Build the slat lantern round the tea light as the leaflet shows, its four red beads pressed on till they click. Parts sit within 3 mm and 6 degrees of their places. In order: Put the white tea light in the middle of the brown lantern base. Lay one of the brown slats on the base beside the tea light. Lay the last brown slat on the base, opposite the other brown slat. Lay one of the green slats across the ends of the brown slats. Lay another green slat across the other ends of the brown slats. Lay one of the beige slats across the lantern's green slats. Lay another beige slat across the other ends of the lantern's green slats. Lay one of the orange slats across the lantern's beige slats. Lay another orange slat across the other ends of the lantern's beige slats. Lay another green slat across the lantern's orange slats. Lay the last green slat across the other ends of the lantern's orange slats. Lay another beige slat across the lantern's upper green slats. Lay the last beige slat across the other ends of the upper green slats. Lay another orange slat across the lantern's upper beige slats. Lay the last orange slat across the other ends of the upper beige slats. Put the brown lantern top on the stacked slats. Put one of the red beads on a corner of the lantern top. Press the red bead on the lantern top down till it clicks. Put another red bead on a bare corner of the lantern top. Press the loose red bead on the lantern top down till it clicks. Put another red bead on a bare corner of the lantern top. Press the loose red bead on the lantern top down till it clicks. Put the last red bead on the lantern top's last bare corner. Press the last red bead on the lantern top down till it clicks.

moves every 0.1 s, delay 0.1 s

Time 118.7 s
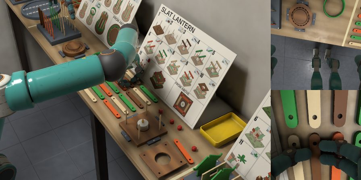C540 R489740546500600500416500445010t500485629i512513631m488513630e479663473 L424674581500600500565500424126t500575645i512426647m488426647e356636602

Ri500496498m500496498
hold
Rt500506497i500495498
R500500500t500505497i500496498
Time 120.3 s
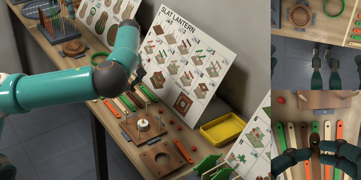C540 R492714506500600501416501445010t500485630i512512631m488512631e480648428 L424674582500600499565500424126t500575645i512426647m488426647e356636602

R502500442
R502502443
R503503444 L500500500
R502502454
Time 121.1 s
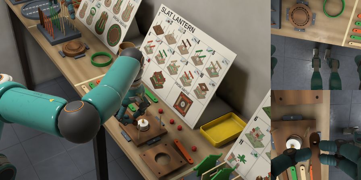C540 R494715468500600500416500445010t500485630i512512631m488512631e467648398 L424674581500600499565500424126t500575645i512426647m488426647e356636602

hold
R508502505
R515504509
R511506507
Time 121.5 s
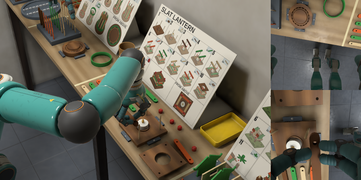C540 R497715470500600500416500445010t500485630i512512631m488512631e469649401 L424674581500600500565500424126t500575645i512426647m488426647e356636602

R504508503500501500500
R500509500
R500510500
R500516500
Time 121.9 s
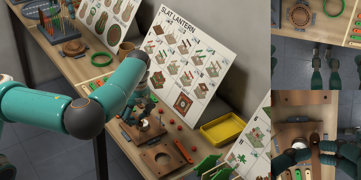C540 R499719471500600500416500446010t500485630i512512631m488512631e470649402 L424674581500600500565500424126t500575645i512426647m488426647e356636602

R500524500
R500529500
R500529500e504502505
R500523500
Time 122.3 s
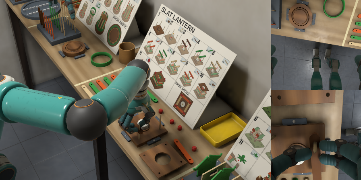C540 R498731471500600500416499446010t500485629i512513631m488513631e471651404 L424674581500600500565500424126t500575645i512426647m488426647e356636602

R501515501
R500508500
hold
hold
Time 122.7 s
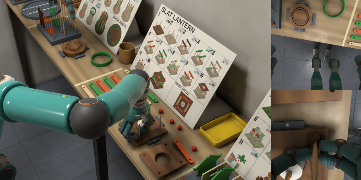C540 R498735471500600500416500446010t500485629i512513631m488513631e472652405 L424674581500600500565500424126t500575645i512426647m488426647e356636602

Rt500502498m500499499
Rt500501500i500499500m500499500
Rt500499500i500501500m500501500
Rt500498500i500502500m500502500
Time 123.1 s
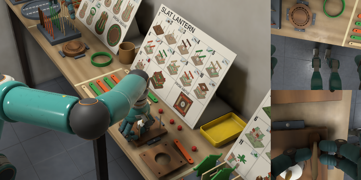C540 R498735471500600500416500446010t500485629i512513631m488513631e472652405 L424674581500600500565500424126t500575645i512426647m488426647e356636602

Rt500496500i500504500m500504500
Ri500505500m500504500
hold
Rm500502500
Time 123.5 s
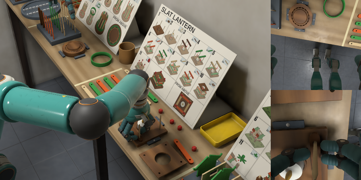C540 R498735471500600500416500446017t500482630i512516631m488516631e472652405 L424674581500600500565500424126t500575645i512426647m488426647e356636602

hold
hold
hold
R500489500
R500476500
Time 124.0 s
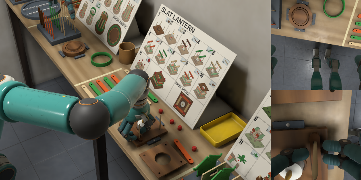C540 R499732471500600500416500446019t500481629i512518631m488517631e472651405 L424674581500600500565500424126t500575645i512426647m488426647e356636602

R500460500
R499450500500502500500
R499461505500512500500
R499480511500523500500
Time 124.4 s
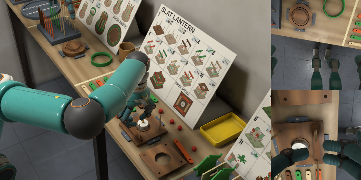C540 R498716472500600500412501453019t500481629i512518631m488517631e469648402 L424674581500600500565500424126t500575645i512426647m488426647e356636602

R498494519500531501500
R498499524500535501500
R498501526499537500500e511497522
R497500526499538500500e510496522
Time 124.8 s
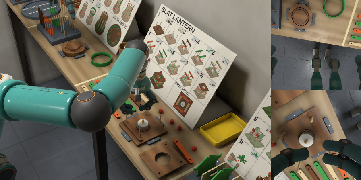C540 R497714481500600500400500501019t500481629i512518631m488517631e474648410 L424674581500600500565500424126t500575645i512426647m488426647e356636602

R497499527500538500500e510498523
R498500527500537500500e509498522
R498501527500537500500e508498522
R497500526500538500500e507498523
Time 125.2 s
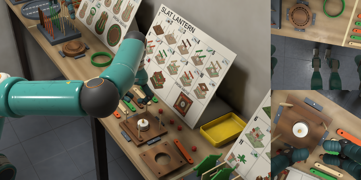C540 R496714493500600500416500554019t500481629i512518631m488517631e478647421 L424674581500600500565500424126t500575645i512426647m488426647e356636602

R497501526500538500500
R497503526500538499500
R498506525501538499500
R498508524501537500500
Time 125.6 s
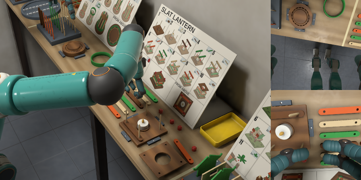C540 R494716506500600500466500594019t500481629i512518631m488517631e480647431 L424674581500600500565500424126t500575645i512426647m488426647e356636602

R498511523500537500500e504501523
R497513522500538500500e503500523
R498514521500538500500e503503522
R498516521500537500500e502503522
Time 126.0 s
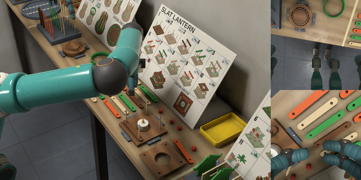C540 R493721514500600499515501599019t500481629i512518631m488517631e481648441 L424674581500600500565500424126t500575645i512426647m488426647e356636602

R498517522501537499500
R498516521501538499500
R498515520500537500500
R498515519500534500500
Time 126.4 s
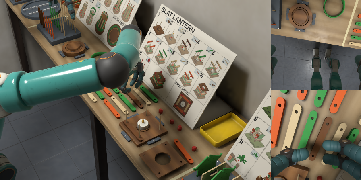C540 R492729524500600500570500571019t500481629i512518631m488517631e482651451 L424674581500600500565500424126t500575645i512426647m488426647e356636602

R498512515500526500500
R499507509501516500500e499500510
R500503504501508500500
R500500501
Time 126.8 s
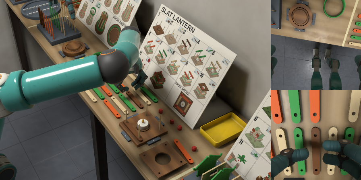C540 R491732528500600500584500555019t500481629i512518631m488517631e481652456 L424674581500600500565500424126t500575645i512426647m488426647e356636602

hold
hold
R500510500
R499520500
R499521500
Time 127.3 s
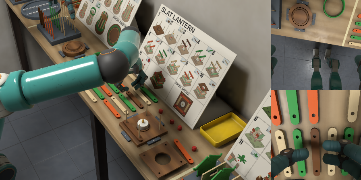C540 R491735528500600500584500555019t500481629i512518631m488517631e482654457 L424674581500600500565500424126t500575645i512426647m488426647e356636602

R500515500
R500508500
hold
hold
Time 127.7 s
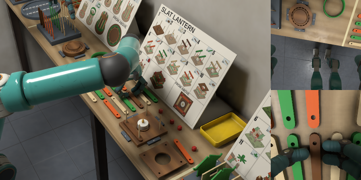C540 R491740528500600500584500555019t500481629i512518631m488517630e482656457 L424674581500600500565500424126t500575645i512426647m488426647e356636602

hold
hold
Rt500505500i500495500m500496500
hold
Rt500505500i500495500m500496500
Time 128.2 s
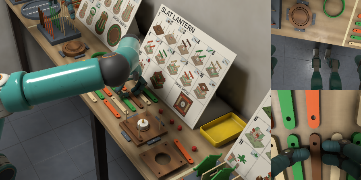C540 R491740528500600501584500555013t500485629i512515631m488515630e482656457 L424674581500600500565500424126t500575645i512426647m488426647e356636602

Rt500503500i500495500m500496500
Rt500498500i500500501m500499500
Rt500500499i500498499
Rt500503498i500497498m500498499
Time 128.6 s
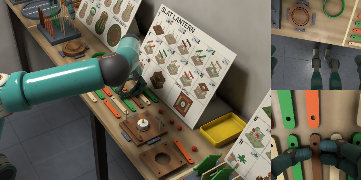C540 R491740528500600501584500555011t500485629i512513631m488513630e482656457 L424674581500600500565500424126t500575645i512426647m488426647e356636602

Rt500502499i500498499
Rt500503499i500497499
hold
Rm500497499
Rt500504498
Ri500496498
R499500499t500505498m500496499
R499497499t500504498m500497499
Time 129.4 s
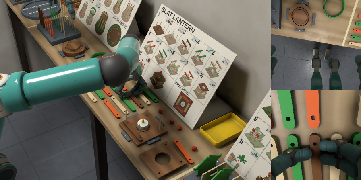C540 R491740528500600500584500555010t500485629i512513631m488513630e482656457 L424674581500600500565500424126t500575645i512426647m488426647e356636602

R500489499
R500474500t500503498i500497499
R500460499m500498499
R502447497e495475491
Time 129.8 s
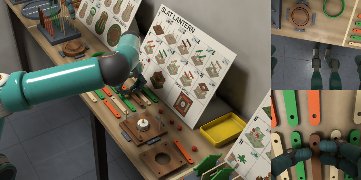C540 R491729528500600500584500555010t500485629i512512631m488513630e482651455 L424674581500600500565500424126t500575645i512426647m488426647e356636602

R508447488e495476484
R520464470t500503499e497484472
R530484454
R535496447
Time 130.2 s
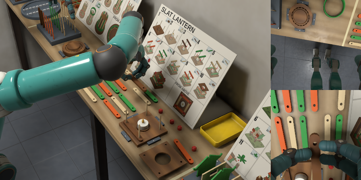C540 R499713516500600500584500555010t500485630i512512631m488513630e480644443 L424674581500600500565500424126t500575645i512426647m488426647e356636602

R534502450i500498499
R528504460
R519504472
R509502486
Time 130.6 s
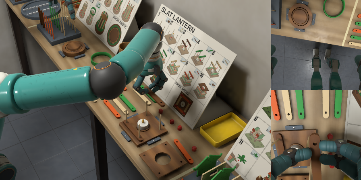C540 R512714498500600500584500555010t500485630i512512631m488513630e480647430 L424674581500600500565500424126t500575645i512426647m488426647e356636602

hold
R500500500
hold
R497502499
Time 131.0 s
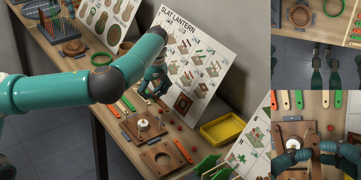C540 R512714497500600500584500555010t500485630i512512631m488513630e480647430 L424674581500600500565500424126t500575645i512426647m488426647e356636602

R490506494e497497491
R486509492500501500500
R491509495
R498509499
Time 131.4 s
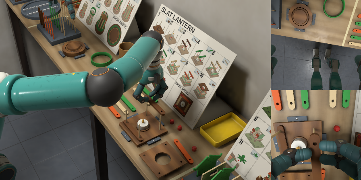C540 R508718495500600500584500554010t500485630i512512631m488513630e479647426 L424674581500600500565500424126t500575645i512426647m488426647e356636602

R501509500
R500512500
R500519500
R500525501
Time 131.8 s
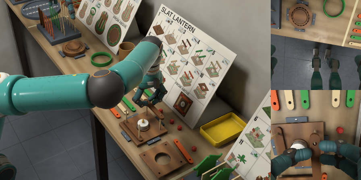C540 R508723495500600500584500554010t500485630i512512631m488513630e480649427 L424674581500600500565500424126t500575645i512426647m488426647e356636602

R500530501
R500528500
R500521500
R500513500
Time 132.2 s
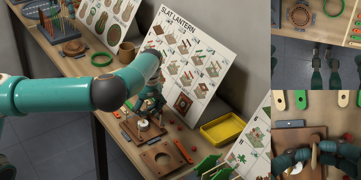C540 R508735495500600500584500554010t500485630i512512631m488513630e481653429 L424674581500600500565500424126t500575645i512426647m488426647e356636602

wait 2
Rt500502498
Rt500501500i500499500m500499500
Rt500499500i500501500m500501500
Rt500498500i500502500m500502500
Rt500496500i500504500m500504500
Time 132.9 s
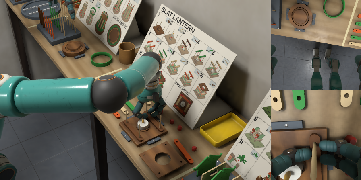C540 R508736495500600500584500554012t500484629i512514631m488514630e481653429 L424674581500600500565500424126t500575645i512426647m488426647e356636602

Ri500505500m500504500
hold
Ri500502500
hold
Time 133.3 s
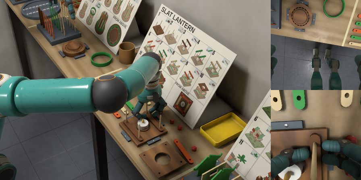C540 R508736495500600500584500554019t500481629i512518631m488517630e481653429 L424674581500600500565500424126t500575645i512426647m488426647e356636602

hold
R500489500e498492499
R500475500
R500458500
R498449502
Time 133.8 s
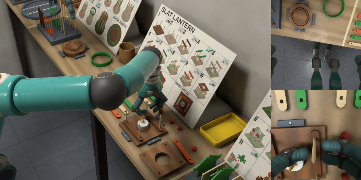C540 R508723495500600500584500554019t500481629i512518631m488517630e480649427 L424674581500600500565500424126t500575645i512426647m488426647e356636602

R487459516
R475479531
R467501541e504495530
R466517543e505500535
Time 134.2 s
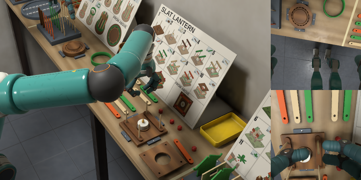C540 R499715506500600500584500554019t500481629i512518631m488517630e480645434 L424674581500600500565500424126t500575645i512426647m488426647e356636602

R468531539e505505537
R472537535500500500500e505512536
R479532527e503511528
R487521518e501507520
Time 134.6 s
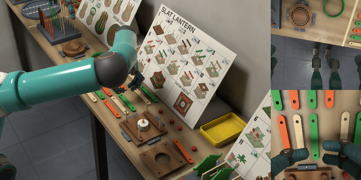C540 R486729521500600499584500554019t500481629i512518631m488517630e482649449 L424674581500600500565500424126t500575645i512426647m488426647e356636602

R494510508e501505508
R498503502
hold
hold
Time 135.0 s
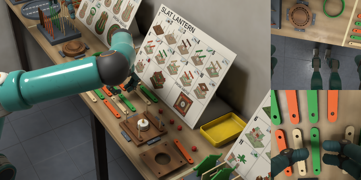C540 R484732523500600500584500554019t500481629i512518631m488517630e482650452 L424674581500600500565500424126t500575645i512426647m488426647e356636602

R499511500500499500500
R498520500
R499521500
R500515501
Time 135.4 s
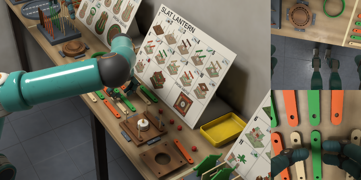C540 R484739523500600500584500555019t500481629i512518631m488517630e482653453 L424674581500600500565500424126t500575645i512426647m488426647e356636602

R500508500
hold
hold
hold
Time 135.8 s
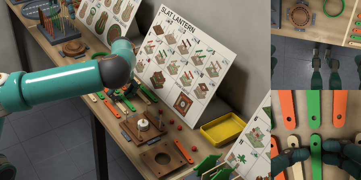C540 R484740523500600500584500555018t500482628i512518631m488517630e482654453 L424674581500600500565500424126t500575645i512426647m488426647e356636602

Rt500505501i500495500m500495500
hold
Ri500495500
Rt500503501i500495500m500495500
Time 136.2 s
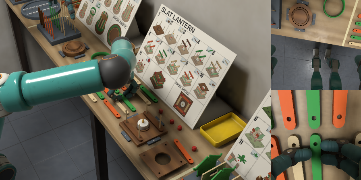C540 R484740523500600500584500555011t500486629i512514631m488514631e482654453 L424674581500600500565500424126t500575645i512426647m488426647e356636602

Rt500499500i500499499m500499499
Rt500502498i500497498m500497498
Ri500498498m500498498
Rt500503499i500497499m500497499
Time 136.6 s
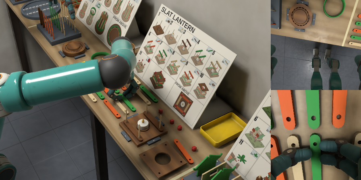C540 R484740524500600500584500555010t500485629i512513630m488513630e482654453 L424674581500600500565500424126t500575645i512426647m488426647e356636602

hold
hold
hold
R500499499
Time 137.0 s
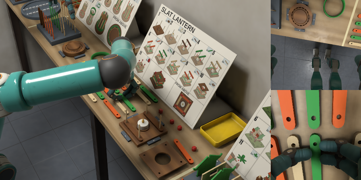C540 R484740524500600500584500555010t500485629i512513631m488513630e482654453 L424674581500600500565500424126t500575645i512426647m488426647e356636602

R500493499
R500481499500497500500t500503498i500498499
R500470497500493500500t500504498i500497499e497484492
R500465492500481500500i500498499e497484486
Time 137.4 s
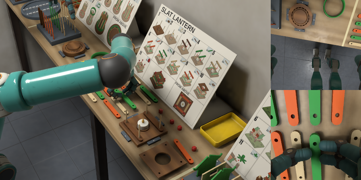C540 R484731522500600500579500562010t500485629i512513631m488513630e482651451 L424674581500600500565500424126t500575645i512426647m488426647e356636602

R502466486500469500500t500503498e497486481
R502469483500464500500
R502472481499463500500
R503478479499462500500
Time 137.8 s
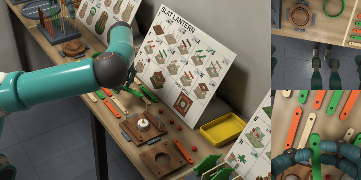C540 R485717515500600500535500594010t500485629i512513631m488513631e481646442 L424674581500600500565500424126t500575645i512426647m488426647e356636602

R504485476500462500500m500498499
R504492471500463500500e495497471
R504497468499463500500
R504501467499463501500
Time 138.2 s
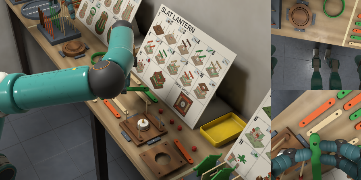C540 R487714502500600500480500598010t500485629i512513631m488513631e479645429 L424674581500600499565500424126t500575645i512426647m488426647e356636602

R504503468499465501500
R504502474500472500500
R502501483500481500500
R501501492500490500500
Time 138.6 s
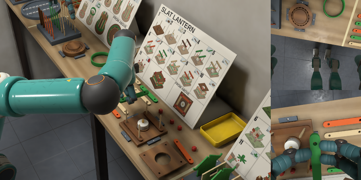C540 R489715492500600500448500585010t500485629i512513631m488513631e477647419 L424674581500600500565500424126t500575645i512426647m488426647e356636602

hold
R500500500
hold
R501500499
R505503493
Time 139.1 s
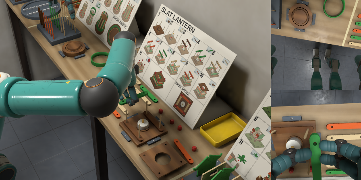C540 R489715491500600500445500584010t500485629i512513631m488513631e476647418 L424674581500600500565500424126t500575645i512426647m488426647e356636602

R508506487500501500500
R506508489
R502509496
R500509500
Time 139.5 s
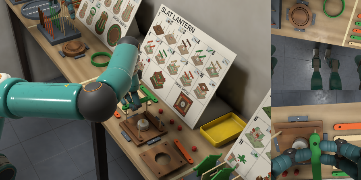C540 R491719488500600501446500584010t500485629i512513631m488513631e476648415 L424674581500600500565500424126t500575645i512426647m488426647e356636602

R500510500
R500515500
R500521500
R500526500e503503506
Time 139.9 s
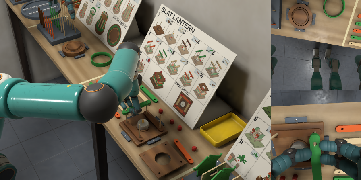C540 R491726488500600500446500584010t500485629i512513631m488513631e477650416 L424674581500600500565500424126t500575645i512426647m488426647e356636602

R500527501
R501519501
R500512500
R500506500
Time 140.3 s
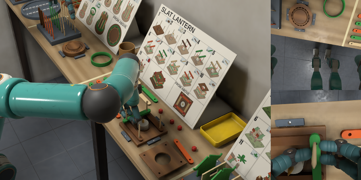C540 R491733488500600500446500584010t500485629i512513631m488513631e478651418 L424674581500600500565500424126t500575645i512426647m488426647e356636602

hold
Ri500499500m500498500
hold
Rm500499500
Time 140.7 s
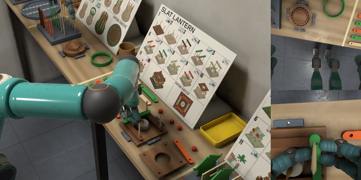C540 R491734488500600500446500584010t500486629i512513631m488513631e478651418 L424674581500600500565500424126t500575645i512426647m488426647e356636602

Rt500501500
Rt500499500i500501500m500501500
Rt500497500i500502500m500502500
Rt500496500i500504500m500504500
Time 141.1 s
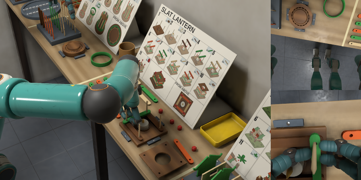C540 R491734488500600500446500584013t500484629i512514631m488514631e478651418 L424674581500600500565500424126t500575645i512426647m488426647e356636602

Ri500504500m500504500
hold
hold
hold
hold
